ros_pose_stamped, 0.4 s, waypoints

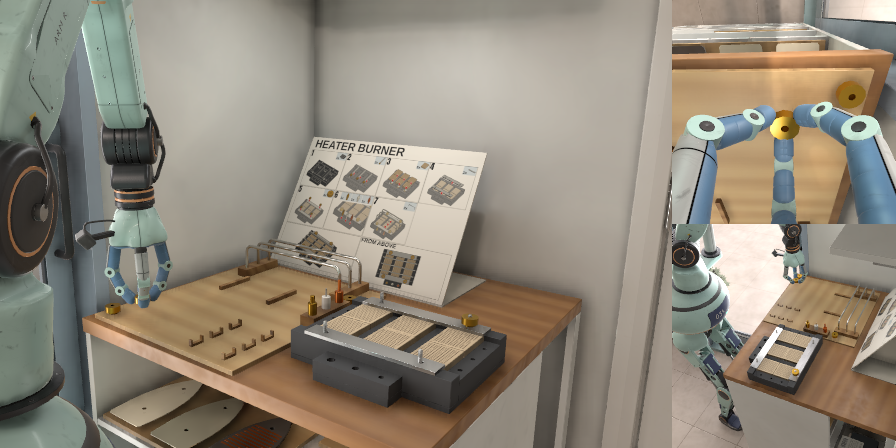R 321 246 50, 2 0 -100, 50 86 1, 19, tips 0 -17 146, 15 9 146, -16 9 146. Base. Camera -246 -577 405, 77 59 -24, 61 -79 2
pose: {position: {x: 0.3214, y: 0.2463, z: 0.0498}, orientation: {x: 0.260, y: 0.966, z: 0.002, w: 0.008}}
gripper: {position: 0.0191}
thumb: {thumb_x: 0.0000, thumb_y: -0.0168, thumb_z: 0.1463}
index: {index_x: 0.0153, index_y: 0.0087, index_z: 0.1463}
middle: {middle_x: -0.0158, middle_y: 0.0089, middle_z: 0.1464}
base: {forward: 0.0000, left: 0.0000, turn_left: 0.000}

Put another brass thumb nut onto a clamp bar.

pose: {position: {x: 0.3867, y: 0.1539, z: 0.0713}, orientation: {x: 0.019, y: 1.000, z: 0.003, w: 0.005}}
gripper: {position: 0.0044}
thumb: {thumb_x: 0.0000, thumb_y: -0.0097, thumb_z: 0.1430}
index: {index_x: 0.0043, index_y: 0.0017, index_z: 0.1403}
middle: {middle_x: -0.0058, middle_y: 0.0039, middle_z: 0.1414}
base: {forward: 0.0001, left: 0.0000, turn_left: 0.000}
